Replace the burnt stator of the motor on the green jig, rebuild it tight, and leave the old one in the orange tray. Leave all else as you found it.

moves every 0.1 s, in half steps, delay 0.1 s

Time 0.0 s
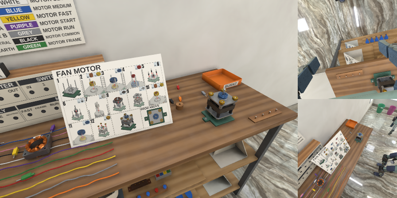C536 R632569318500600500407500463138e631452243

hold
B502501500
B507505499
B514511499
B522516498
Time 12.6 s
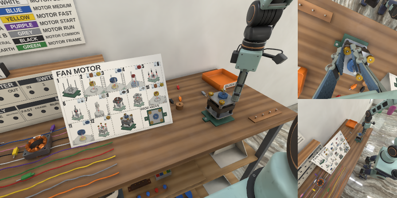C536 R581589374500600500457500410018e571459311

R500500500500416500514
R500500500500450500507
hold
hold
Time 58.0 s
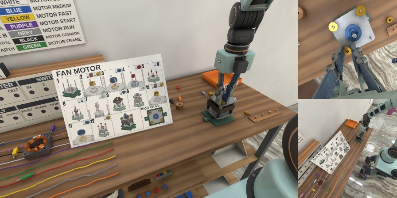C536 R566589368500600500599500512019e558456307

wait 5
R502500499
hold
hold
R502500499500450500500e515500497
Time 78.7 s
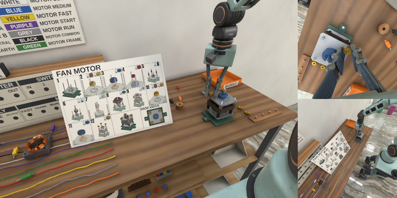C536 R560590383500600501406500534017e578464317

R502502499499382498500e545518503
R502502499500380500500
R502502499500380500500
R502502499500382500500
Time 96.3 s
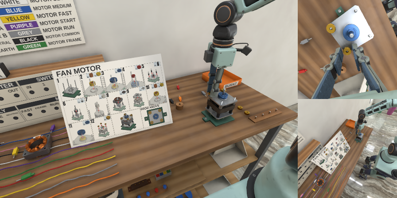C536 R560588383500600500491500400026e604478319

R500486500500618500500e452462489
R501490502500618500500e453466491
R500492500500618500500e454472492
R500496500500618500500
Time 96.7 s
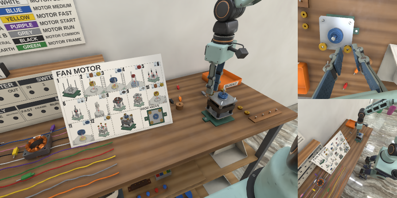C536 R560586383500600500417500444026e593469317

R500498500500620500500
R500500500500620500500
R500500500501620502500e464484497
R500500500501616502500
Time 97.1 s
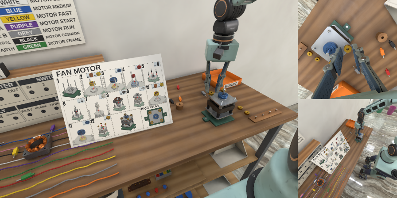C536 R560586383500600500405500531026e583464316

R500500500500618500500
R498500501500618500500e466492499
R498498501502618499500
R502500499500618500500
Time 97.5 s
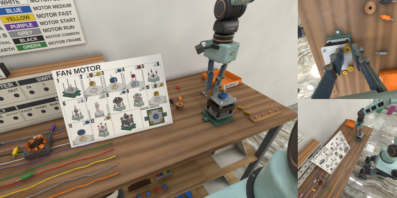C536 R560586383500600500464500593026e575462315

R500504500500620500500e475496502
R500510500500618500500
R502516499500618500500
R500514500500604500500
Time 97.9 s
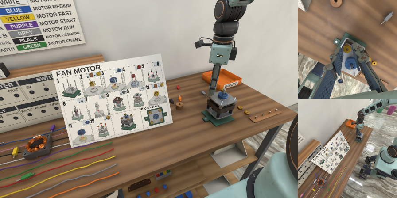C536 R560587383500600500550500586026e569461316

R500512500500586500483
R500508500500548500500
R500502500500516500500
hold
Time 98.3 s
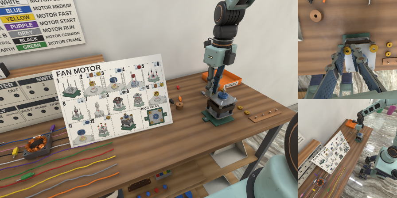C536 R560589383500600500587500550019e565461317

R500500500
hold
R500500500500492500500
R500500500500450500500e519502499
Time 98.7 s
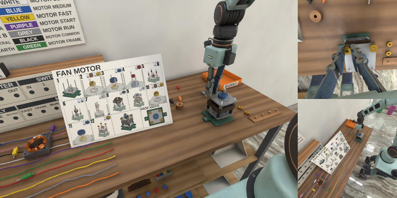C536 R560589383500600500586500551018e565461317

R500500500500406500500
R500500500500386500500
R500500500500380500500e531504499
R500500500500380500500
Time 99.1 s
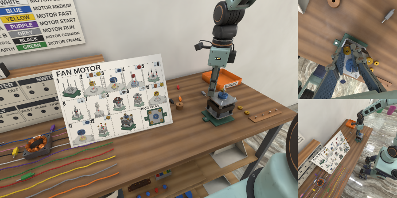C536 R560589383500600500534500594018e569462317

R500500500500382500500
R500500500500380500500e539508500
R500500500500382500500
R500500500498380501500
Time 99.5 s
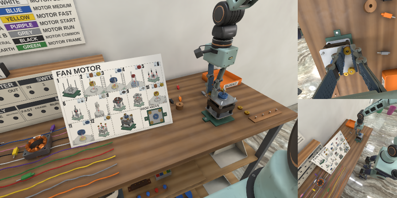C536 R560589383501600501438500578018e578464317

R500500500498382501500e540516502
R500500500500380500500
R500500500500380500500e545520503
R500500500500380500500
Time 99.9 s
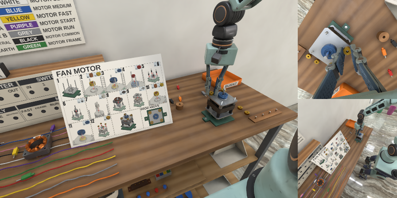C536 R560589383500600500400500501017e587467318

R500500500498378501500
R500500500499380498500e547528505
R500502500500382500500
R502502499498382501500
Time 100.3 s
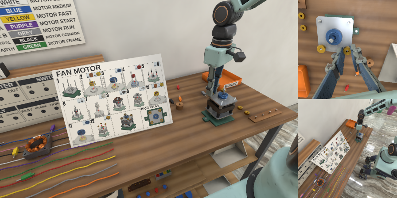C536 R560589383501600500430501429017e594471318

R502502499498382501500e548536507
R500502500500382500500
R500500500500382500500e545540506
R499498498500384500500
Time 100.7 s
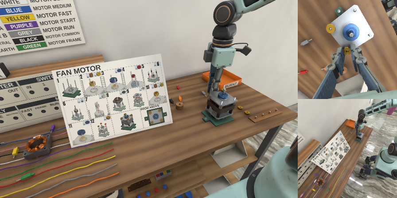C536 R560589383500600500511500401017e604478319

R500496500500392500500
R500496500500430500500
R500498500500474500500
hold
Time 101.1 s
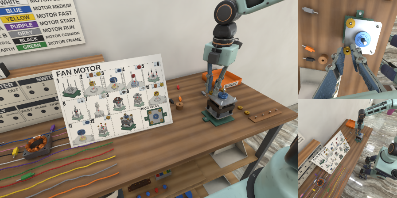C536 R560588383500600500568500427017e611485320

hold
R499478498500504500500e501496494
R503458501500514500500
R520448508500542500500
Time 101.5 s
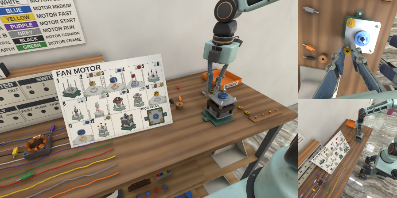C536 R560585383500600501567500425017e611485319

R541450518498568501500
R569472531498580501500
R593502541500584500500e504500492
R599532544500584500500e512516507
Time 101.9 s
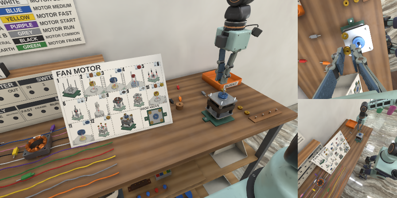C536 R572577388500600500522500402017e609479314

R592556540502582499500e512524518
R578576534501580497500e508528526
R564588527501582497500e505532533
R544590519503582498500e502530532
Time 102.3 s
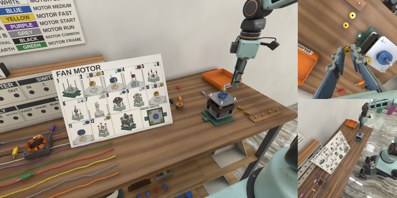C536 R592593397499600499453499412017e612486320

R528586513503582498500
R514572507502582499500
R507560503502578499500
R500544500502550499500
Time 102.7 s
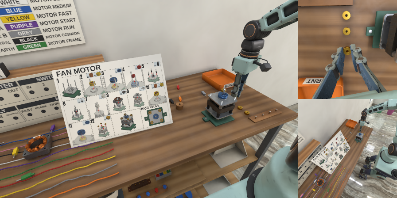C536 R596608399500600500414500449017e611490326

R499532498500524500500
R500526500500508500500e504516509
R500522500500502500516e506514506
R500512500e502508503
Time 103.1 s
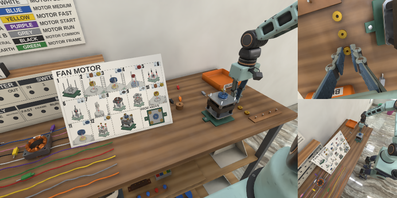C536 R596615398500600500406500465017e610493329

Re501502502
hold
hold
hold
R499480498500508500500
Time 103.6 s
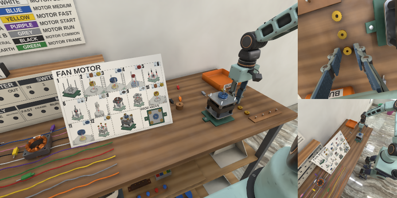C536 R596616399500600500406500465034e610494330

R499460498500524500496
R499448498500562500500
R497446499500598500500e464454490
R494446499500614500500e457454490
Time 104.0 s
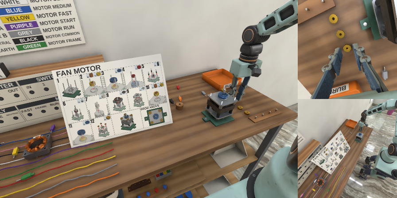C536 R596609398500600500401500488030e607488328

R491448497500616500500e454456490
R488448496500620500500e450454490
R486450493500616500500e449456489
R480452492500618500500e448458487
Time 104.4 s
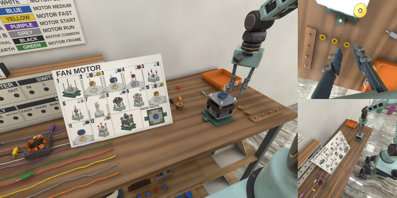C536 R595597398500600500427500568030e597478325

R475454488500618500500e447462485
R471458486500620500500
R466462485500620500500
R462470482498616501500
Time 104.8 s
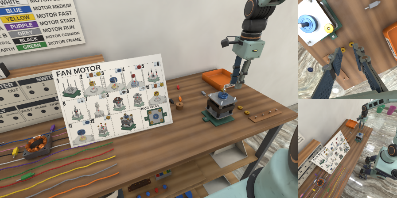C536 R589587395501600500508499600030e585469322

R458478480500616500500e453476484
R455488480500618500500
R455500480500614500500
R466520485500596500500
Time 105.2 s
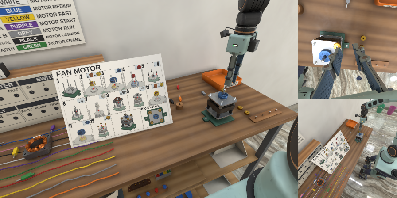C536 R580582391501600500582499557030e574463318

R482534491500568500500e471502515
R492536496501538502500e479508519
R497528499e488508515
R502514499500500500500
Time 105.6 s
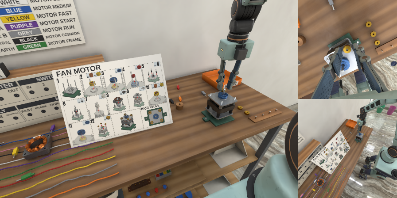C536 R575588389500600500600500507030e567463320

R502504499
hold
hold
R500500500500500500479
hold
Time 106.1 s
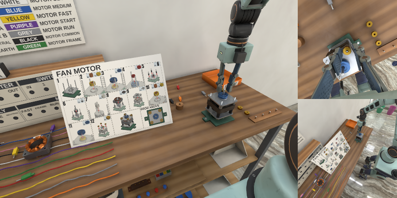C536 R575590389500600500600500507030e566464321

hold
hold
hold
hold
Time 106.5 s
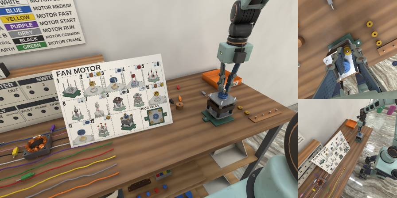C536 R575590389500600500600500506018e566464321

R500500500500492500500
R500500500500450500500
R500500500500404500500
R500500500499386498500
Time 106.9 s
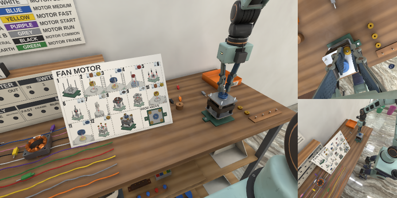C536 R575590389500600500597500522018e567464321

R500500500499384498500e534504497
R500500500500380500500
R500500500499380503500
R500500500498380501500
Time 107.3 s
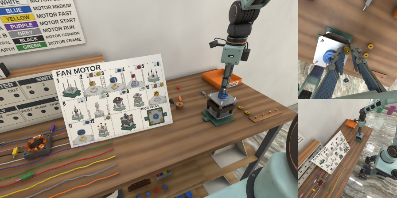C536 R575590389501600500545499589018e574464320

R500500500498380501500
R500500500498382501500e538510496
R500500500500380500500
R500500500500380500500
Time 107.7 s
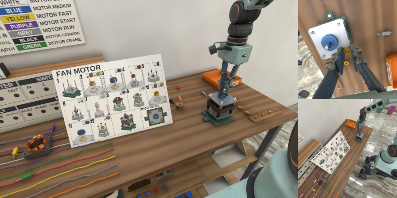C536 R575590389500600500459500591017e581466319

R500500500498384501500e541514497
R500500500498384501500
R500500500500382500500e544518497
R500500500500380500500
